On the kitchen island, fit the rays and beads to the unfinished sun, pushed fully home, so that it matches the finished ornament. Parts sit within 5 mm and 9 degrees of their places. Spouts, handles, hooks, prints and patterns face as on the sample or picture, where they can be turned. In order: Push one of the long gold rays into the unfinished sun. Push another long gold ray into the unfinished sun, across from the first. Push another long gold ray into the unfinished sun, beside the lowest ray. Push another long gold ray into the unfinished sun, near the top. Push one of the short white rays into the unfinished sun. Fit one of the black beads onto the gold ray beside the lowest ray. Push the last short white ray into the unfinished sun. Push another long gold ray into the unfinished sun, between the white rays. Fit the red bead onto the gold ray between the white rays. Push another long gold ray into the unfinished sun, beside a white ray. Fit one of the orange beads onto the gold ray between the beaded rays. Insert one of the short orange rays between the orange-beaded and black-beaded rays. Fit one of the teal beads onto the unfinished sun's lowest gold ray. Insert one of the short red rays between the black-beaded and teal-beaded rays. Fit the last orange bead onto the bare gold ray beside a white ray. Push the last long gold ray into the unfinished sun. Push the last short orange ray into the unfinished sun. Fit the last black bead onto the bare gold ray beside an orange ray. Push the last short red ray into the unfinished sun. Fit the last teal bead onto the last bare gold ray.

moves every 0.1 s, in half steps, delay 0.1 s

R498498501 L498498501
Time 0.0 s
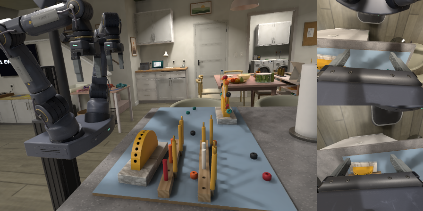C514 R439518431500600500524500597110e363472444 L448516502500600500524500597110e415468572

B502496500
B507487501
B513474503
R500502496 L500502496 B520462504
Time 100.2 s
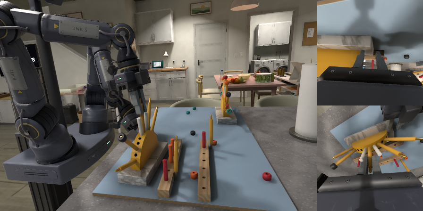C514 R486544400517598490554499584011e402473391 L492580427564568465546502589030e434476487

R502544499
R504502500501500502500
L503532505
hold
hold
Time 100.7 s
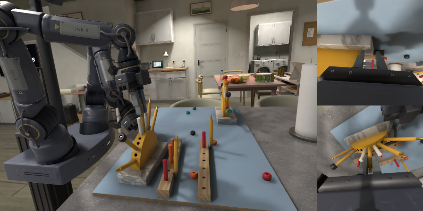C514 R487545399516598490554500584011e402473391 L493580426564568465546502589030e434477487

hold
hold
R503500501501498502500
R503498501
hold
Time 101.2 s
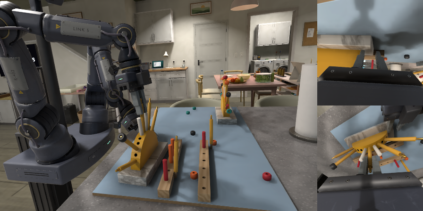C514 R487545399515598491554500584011e403473391 L493580426564568465546502589030e434476487

hold
R501498502500500500527
hold
hold
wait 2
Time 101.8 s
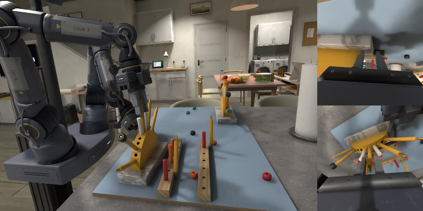C514 R487545399515598491554500584020e403473391 L493580426564568465546502589030e434476487

hold
R500500500
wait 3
R501498502
R499484503
R500470500
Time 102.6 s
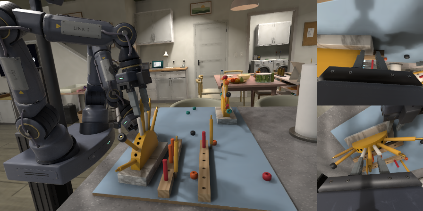C514 R487544400515598491554500584038e403473391 L493580426564568465546502589030e434476487

R510480489
R526500475499500498500
R556522464497496493500
R583532460495492489500
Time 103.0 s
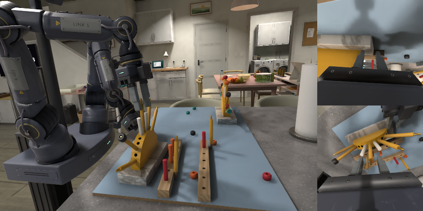C514 R489541397515598491554500584038e404473391 L493580427564568465546502589030e434476487

R598534464494490487500
R602532472495490485500
R602528478494490483500
R605526479492490484500
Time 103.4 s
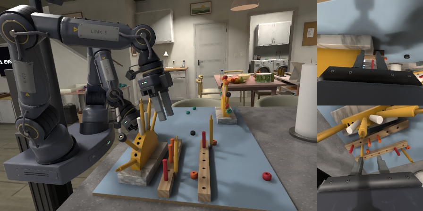C514 R508548389524596488548499588038e418478389 L493580426564568465546502589030e434476487

R604524481492490484500
R606526481494490483500
R606526481494488483500
R605528479492488484500
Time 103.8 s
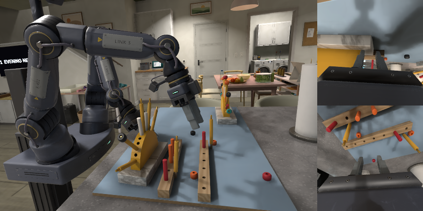C514 R531553385536592486541498591038e433486389 L493580426564568465546502589030e434476487

R605530479492490484500
R602532476492490484500
R596538474494490483500
R593544471494490483500
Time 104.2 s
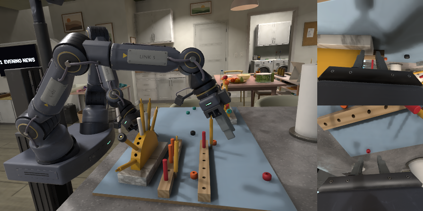C514 R553560380547587485533499594038e448498390 L493580426564568465546502589030e434476487

R580552468492490484500 L497530508
R565560469493490486500
R543562473497492488500
R524556480498496492500
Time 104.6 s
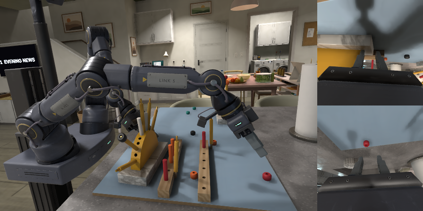C514 R570571373556581485526500597038e460515389 L493580426564568465546502589030e434476487

R509542491 L494530507
R502530499
R501514502
hold
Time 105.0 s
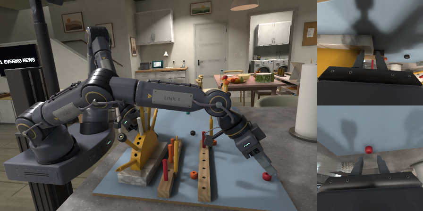C514 R573581370560579486524499597038e462522388 L493580426564568465546502589030e434476487

hold
R498498501
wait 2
R498498501
R496498500
hold
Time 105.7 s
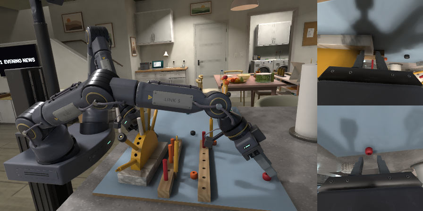C514 R573582370560579485524500597038e462522388 L493580426564568465546502589030e434476487

hold
hold
R500514500497500499500
R498528501
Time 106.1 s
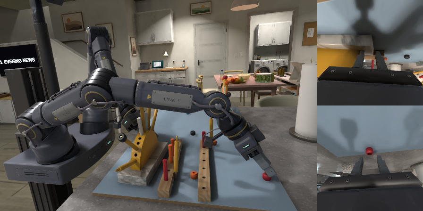C514 R573582370560579485524500597038e462521387 L493580426564568465546502589030e434476487

R499530503
R500518500e500512491
hold
hold
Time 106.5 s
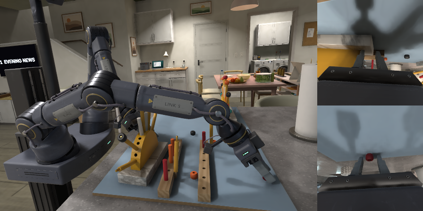C514 R573587370560579485524501597038e462523387 L493580426564568465546502589030e434476487

hold
R499500503500500500462
hold
hold
hold
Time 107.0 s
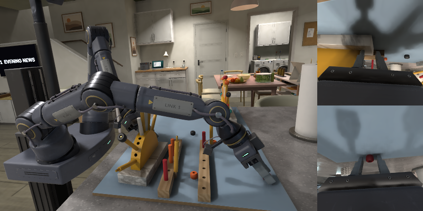C514 R573587370560579485524500597038e462523386 L493580426564568465546502589030e434476487

hold
hold
R498496501
R496484502
R492468506
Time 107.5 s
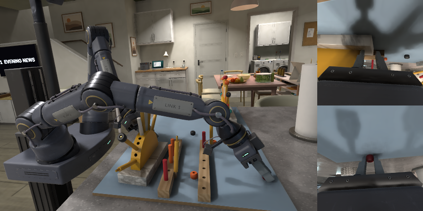C514 R573587370560579485524500597020e462523386 L493580426564568465546502589030e434476487

R475448521500502500500
R458432533500504500500
R444422540500508500500
R437420539500510500500
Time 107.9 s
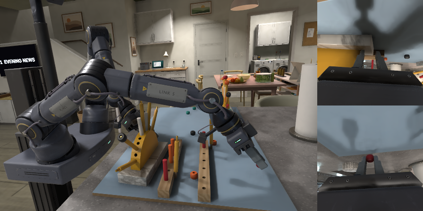C514 R568577374560578484526501597020e457512387 L493580426564568465546502589030e434476487

R431420533501512502500
R428418525501512502500
R424420516501512502500
R420422509501510502500
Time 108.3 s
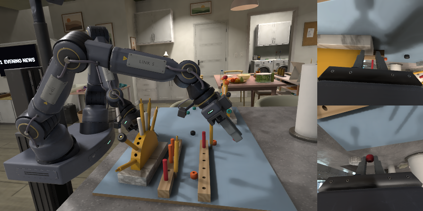C514 R556562380559578480533500594020e444493392 L493580426564568465546502589030e434476487

R416426505500510500500
R412432502500512500500
R406438503501512502500
R404446508501512502500
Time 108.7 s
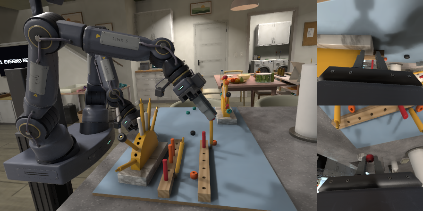C514 R536544382557578474541500591020e427480394 L493580426564568465546502589030e434476487

R401450516501512502500
R398454524499512503500
R400458532498510501500
R403462538500510500500
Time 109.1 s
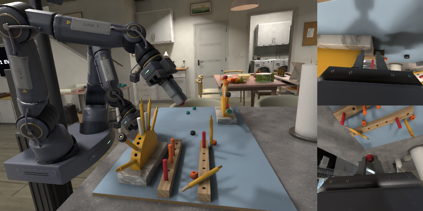C514 R515533386554579470549500587020e407472394 L493580426564568465546502589030e434476487

R407468542
R417474544501504502500
R432488539
R451502532
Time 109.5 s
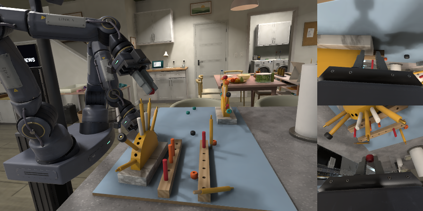C514 R495526394553578467553499585020e389471393 L493580426564568465546502589030e434476487

R475514518
R493520508
R501514502
R501506502
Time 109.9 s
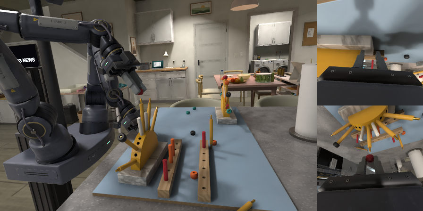C514 R488528399552579467554499584020e384472392 L493580427564568465546502589030e434476487

hold
hold
hold
hold
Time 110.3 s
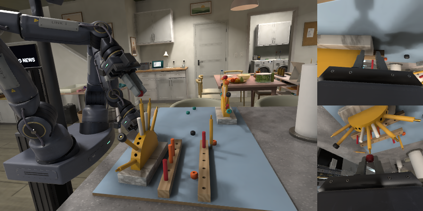C514 R488529399552579467554500584020e384471392 L493580426564568465546502589030e434476487

R504500500
hold
hold
hold
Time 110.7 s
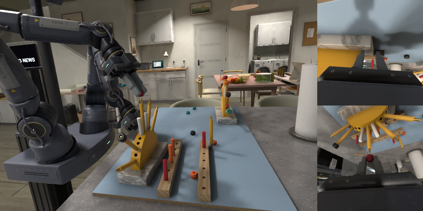C514 R488529399552579467554500584020e385471392 L493580426564568465546502589030e434476487

hold
hold
hold
hold
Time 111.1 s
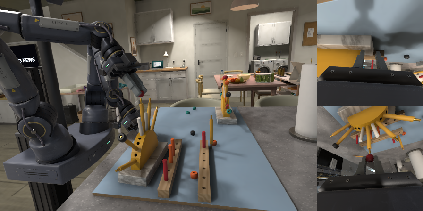C514 R488529399552579467554500584020e385471392 L493580426564568465546502589030e434476487

hold
hold
hold
hold
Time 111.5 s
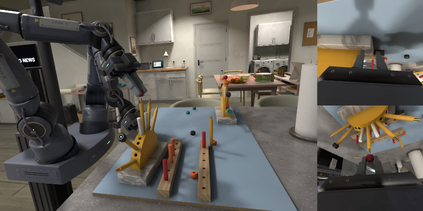C514 R488529399552579467554500584020e385471392 L493580426564568465546502589030e434476487

hold
hold
hold
hold
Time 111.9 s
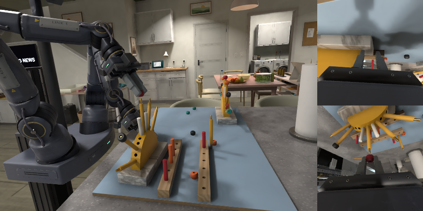C514 R488529399552579467554500584020e385471392 L493580426564568465546502589030e434476487

hold
R503504501
R503506501
R502508499
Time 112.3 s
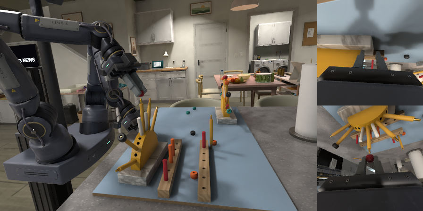C514 R488529399552579467554500584020e385471392 L493580426564568465546502589030e434476487

R500510500
R500510500
R501510502
R500510500
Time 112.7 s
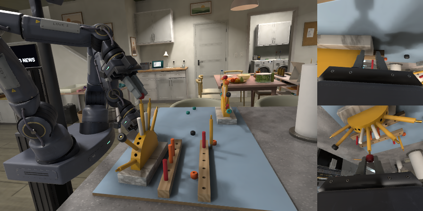C514 R488531399552579467554500584020e385471392 L493580426564568465546502589030e434476487

R500514500
R502518499
R502520499
R502522499
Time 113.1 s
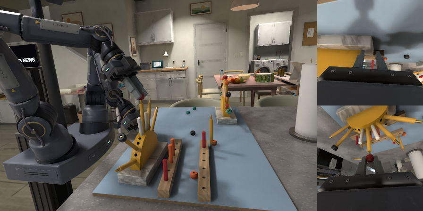C514 R488532399553578467554499584020e385471392 L493580427564568465546502589030e434476487

R502522499
R502520499
hold
hold
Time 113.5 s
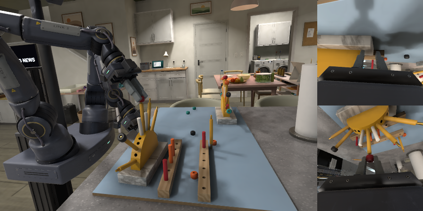C514 R488533399553578467554499584020e385471393 L493580427564568465546502589030e434476487

hold
R502516499
R502520499
R502522499
R502524499
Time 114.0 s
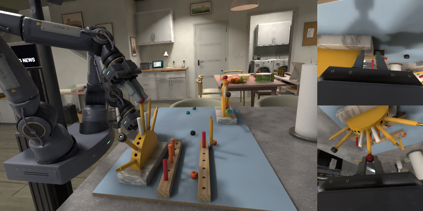C514 R488534399553578467554499584020e386471393 L493580427564568465546502589030e434476487

R502524499
R500530500
R502534499
R501536497
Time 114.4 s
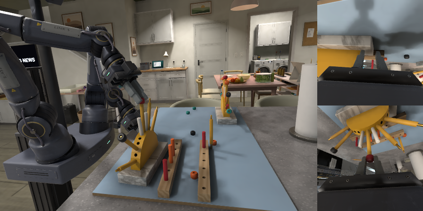C514 R488535399554577466553499585020e386471393 L493580427564568465546502589030e434476487

R501540497 L503532505
R501544497
R505502497501500502500
hold
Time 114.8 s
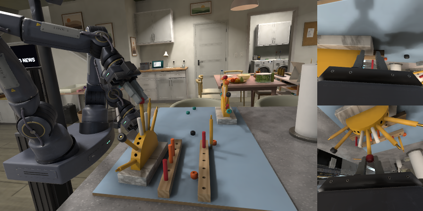C514 R488535399555576466553499584020e386471393 L493580427564568465546502589030e434476486

hold
hold
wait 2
R501504502
R500506500
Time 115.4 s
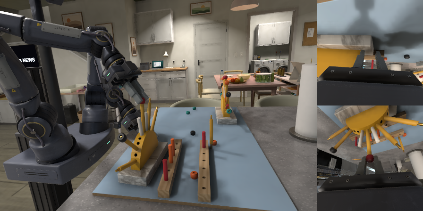C514 R489535399554577467553499585020e386471393 L493580426564568465546502589030e434476487

hold
R500508500500500500500
hold
hold
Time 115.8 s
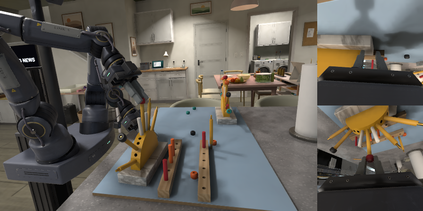C514 R489535399555576466553499585020e386471393 L493580426564568465546502589030e434476487

R500506500501500502510
R500504500501500502506
R500502500
hold
R500500500
R503496501
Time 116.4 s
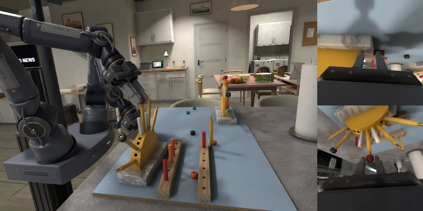C514 R488535399555577467553499585026e385471393 L493580426564568465546502589030e434476487

R501486502
R499476503
R496466502
R500466504
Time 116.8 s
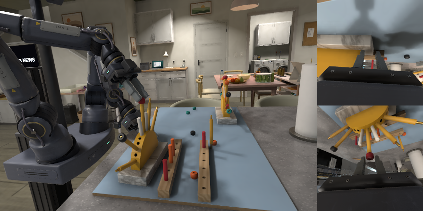C514 R488532399555577467553499585026e385471392 L493580426564568465546502589030e434476487

R519482511
R543504515501500502500
R569526518503498507500
R585538521506498513500
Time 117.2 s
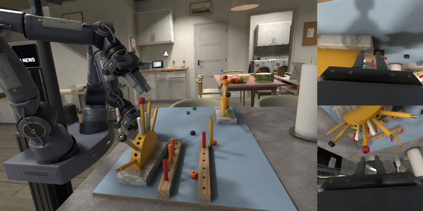C514 R492528401554577467553499585026e388471393 L493580426564568465546502589030e434476487

R592542521506498513500
R594542521506496513500
R595536523508496512500
R594532526509496514500
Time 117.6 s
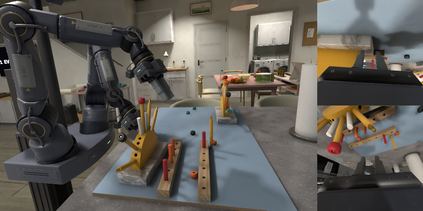C514 R511537405547584472552500586026e411472398 L493580426564568465546502589030e434476487

R593528529509496514500
R592526531508496512500
R591526537508498512500
R582524536507498510500
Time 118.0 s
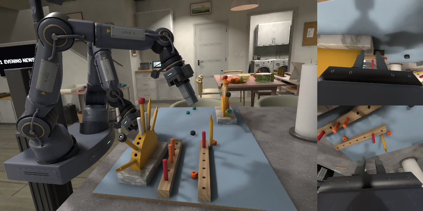C514 R532543411539590478550500587026e434481403 L493580426564568465546502589030e434476487

R566526533503498507500
R549528523502498504500
R529528515 L494530507
R512522506502500499500
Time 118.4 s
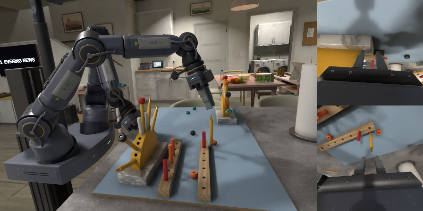C514 R546550418533593482548500588026e451494410 L493580426564568465546502589030e434476487

R503512501
hold
hold
hold
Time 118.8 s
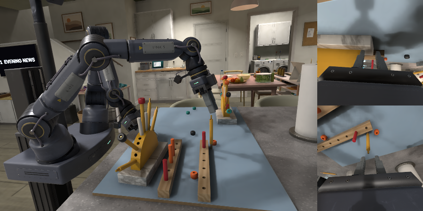C514 R548553418533593483548499588026e453496411 L493580426564568465546502589030e434476487

hold
hold
R497500499
R496498500
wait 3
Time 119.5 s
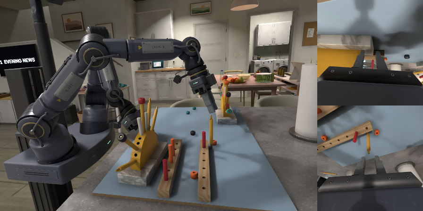C514 R548553418533593483548499588026e452495411 L493580426564568465546502589030e434476487

R496526500501500502500
R493550499501500506500
R495560498
R496558497501500502500
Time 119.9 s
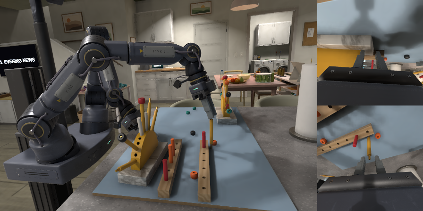C514 R547560418530594483548500588026e453496410 L493580426564568465546502589030e434476487

R497542499
R497528499
R498512501
hold
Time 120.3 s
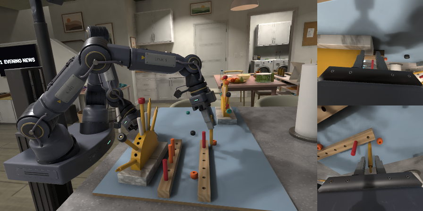C514 R547568418530594483548500588026e454498409 L493580426564568465546502589030e434476487

hold
hold
R500498500501500502474
hold
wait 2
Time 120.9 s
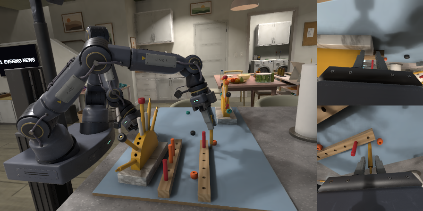C514 R547568418529594484548500587025e455498409 L493580426564568465546502589030e434476487

hold
hold
R498490501
R498474501
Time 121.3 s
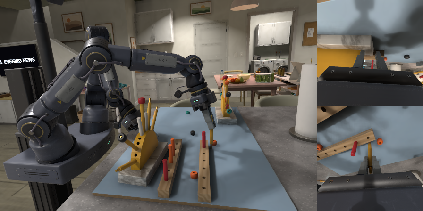C514 R547568418529594484548500588011e455498409 L493580426564568465546502589030e434476487

R495456503
R488440503
R470426503502500499500
R449422500507502497500
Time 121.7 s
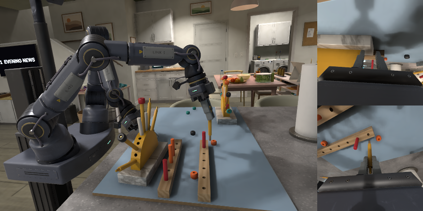C514 R545558419530594484548500588011e453496410 L493580426564568465546502589030e434476487

R431428491512502497500e428442457
R423438477516502497500
R420448463518502496500
R418458453518502496500
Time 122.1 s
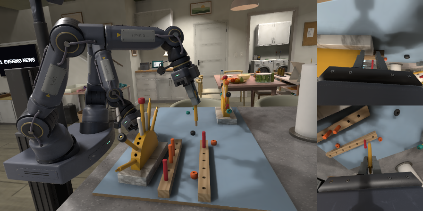C514 R530543416533594492549490586011e439484402 L493580426564568465546502589030e434476487

R421468447517502499500
R421476440519504498500
R423484437518504496500
R424488434518502496500
